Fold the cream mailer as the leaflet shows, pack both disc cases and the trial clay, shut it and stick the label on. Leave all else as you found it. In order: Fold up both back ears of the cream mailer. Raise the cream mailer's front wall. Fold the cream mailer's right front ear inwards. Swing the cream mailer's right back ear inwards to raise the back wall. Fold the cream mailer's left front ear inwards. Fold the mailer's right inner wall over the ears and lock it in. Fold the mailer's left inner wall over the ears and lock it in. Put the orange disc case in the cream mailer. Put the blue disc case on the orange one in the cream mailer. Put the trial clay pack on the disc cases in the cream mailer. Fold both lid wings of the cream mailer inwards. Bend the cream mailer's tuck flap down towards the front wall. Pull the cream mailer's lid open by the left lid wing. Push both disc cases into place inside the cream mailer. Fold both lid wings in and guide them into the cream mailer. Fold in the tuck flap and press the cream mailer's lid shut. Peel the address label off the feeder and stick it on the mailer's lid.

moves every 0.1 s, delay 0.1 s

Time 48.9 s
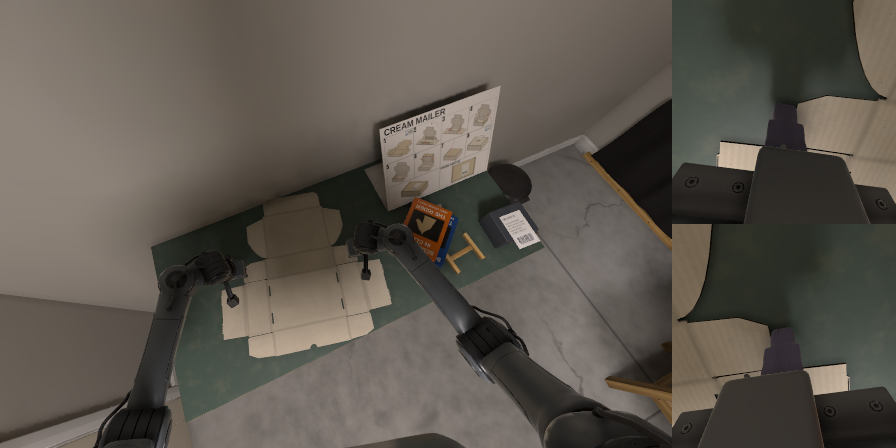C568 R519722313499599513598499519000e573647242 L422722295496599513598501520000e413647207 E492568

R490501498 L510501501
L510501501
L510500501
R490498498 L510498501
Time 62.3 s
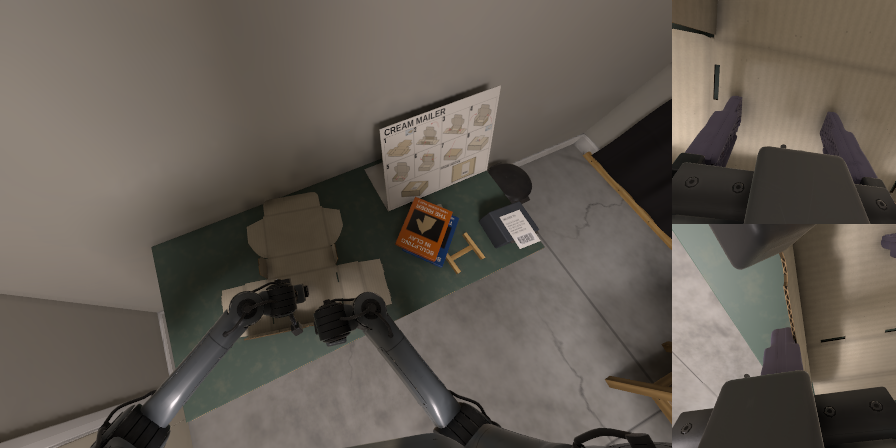C568 R497709257500600500480500598000e559652204 L464721279496598520598500520080e410646206 E492568

R496513527
R497516522
R498515515
R500509509
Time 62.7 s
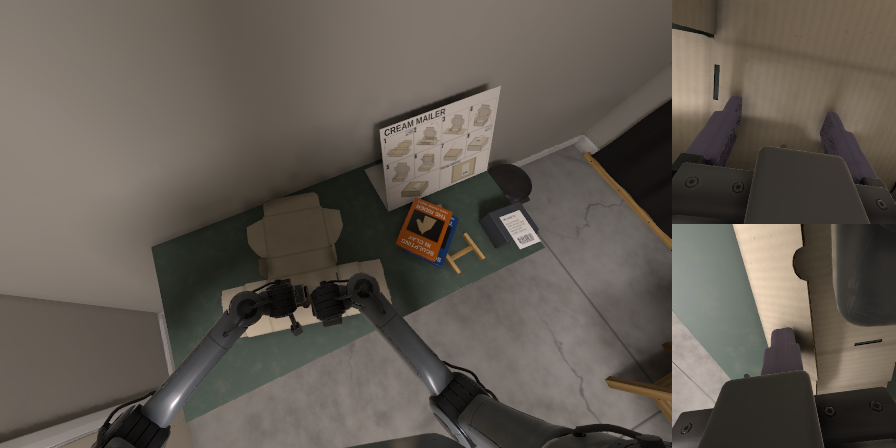C568 R495714267500600500480500598000e559652217 L464721279496598520598500520080e410646205 E492568

R501505504
R502497496
R504489486
R509486474501500500500
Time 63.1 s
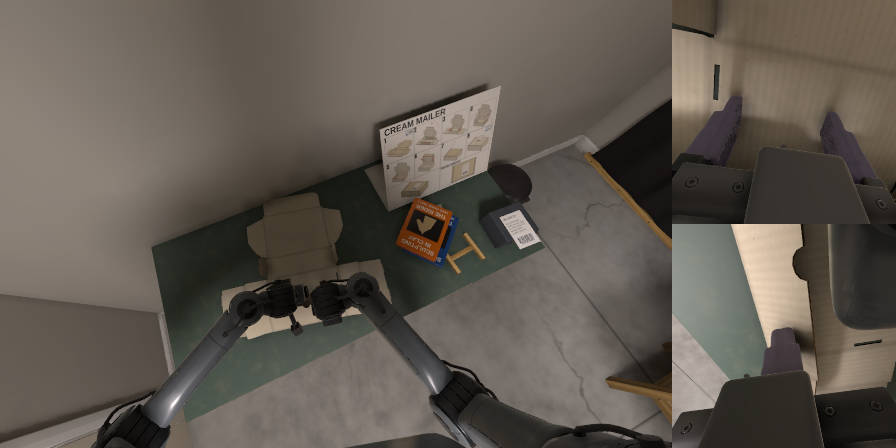C568 R495713266500600500481500598000e559652217 L464721279496598520598500520080e410646205 E492568

R514485467502500500500
R521485469505500501500
R527487474506500501500e549496481
R535493483505500501500e554494491
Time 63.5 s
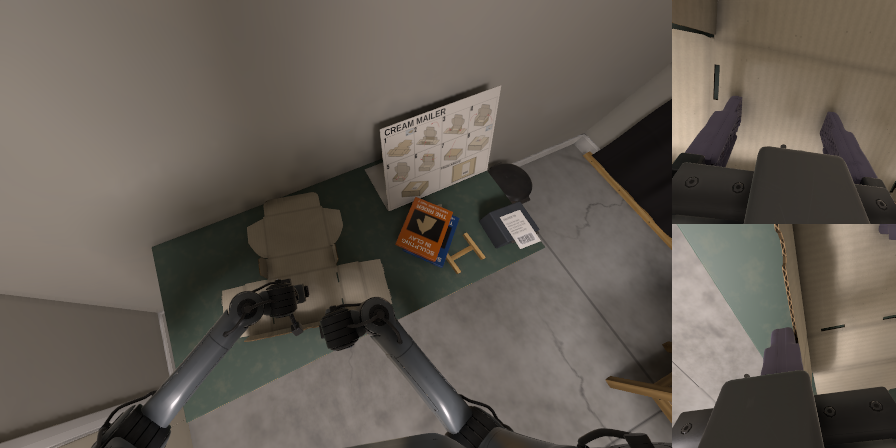C568 R504706252499600506481493598000e571651201 L464721279496598520598500520080e411646205 E492568

R537500492504500501500e550493501
R534506500e542494508
R528509503e531495510
R516506502500500500500e517496508
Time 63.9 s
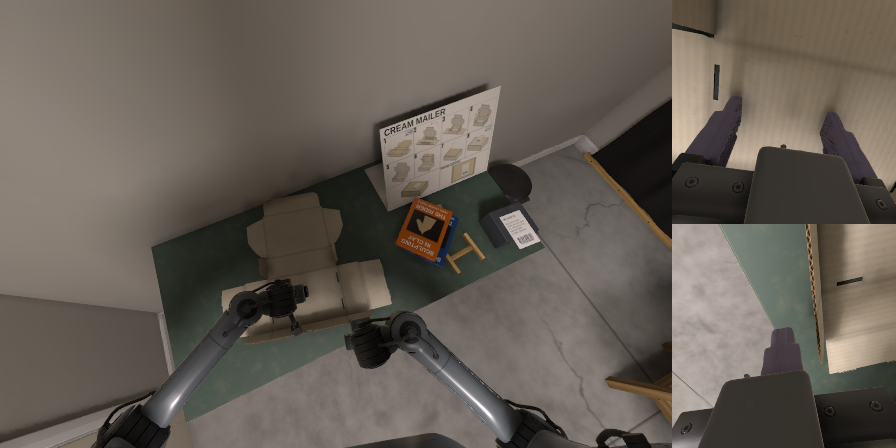C568 R517707250498599510481489598000e586649202 L464721279496598520598500520080e410646205 E492568

R505503500e505499503
hold
hold
R501500500
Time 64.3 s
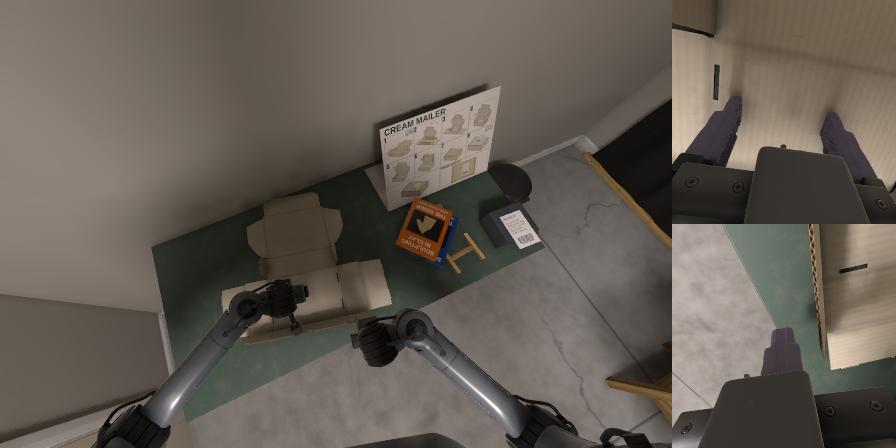C568 R519708250498599510481489598000e591648204 L464721279496598520598500520080e411646205 E492568

hold
R502505501
R506514504
R509520509
R508522513
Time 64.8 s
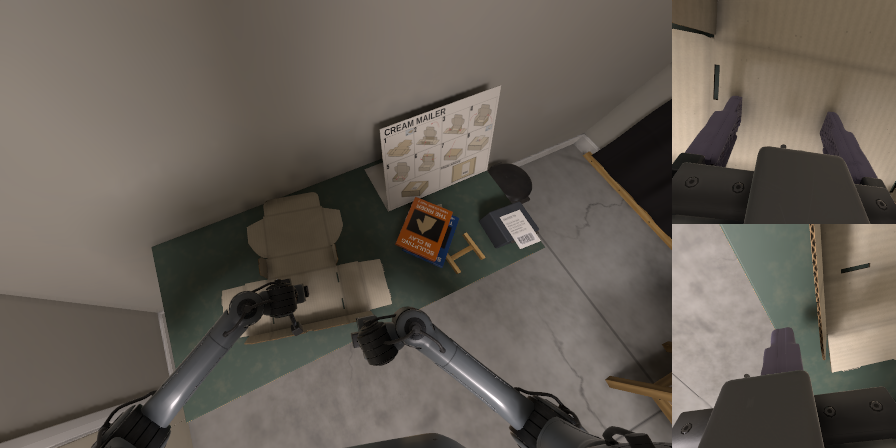C568 R521712252498599511481489598000e598646215 L464721279496598520598500520080e411646205 E492568

R505519518499500500500
R502511525498500500500
R497502529498500500500
R495497531497500499500
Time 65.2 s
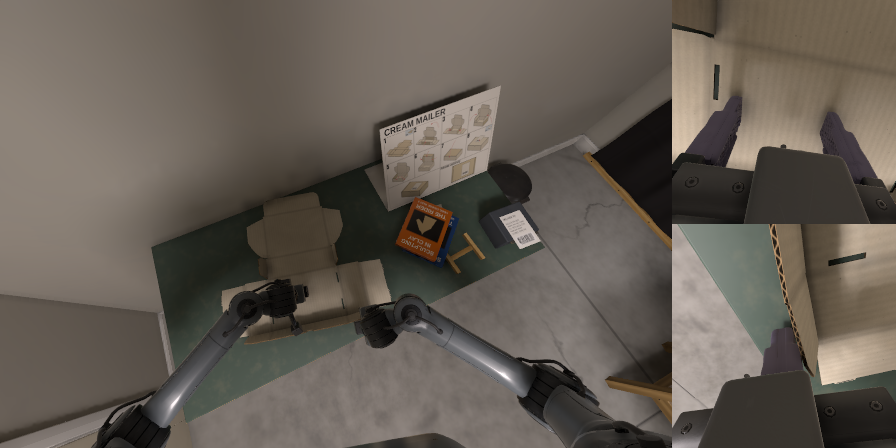C568 R522719261498600509481491598000e594647222 L464721279496598520598500520080e411646205 E492568

R490495529497500499500e451515493
R484493526496500500500e441514488
R478494520495500501500e439509488
R472496514495500502500e448504494
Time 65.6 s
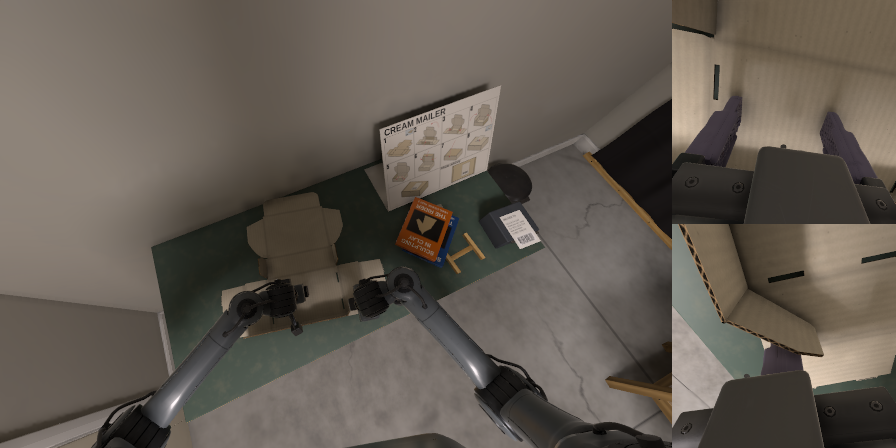C568 R517716273498600503481497598000e570652218 L464721279496598520598501520080e411646205 E492568

R469498506495500504500e462501497
R468501499494499506500e473499496
R470504490494499506500e482498495
R473506482495500506500e490499495
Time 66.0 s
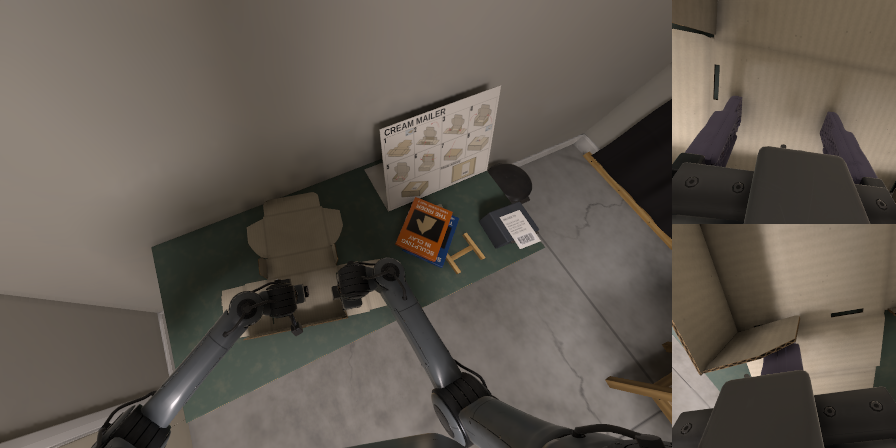C568 R503716275491599493480505598000e556652216 L464721279496598520598500520080e410646205 E492568

R479507479495500505500e496500494
R485507480496500503500e499500494
R491505485
R498503493499500500500
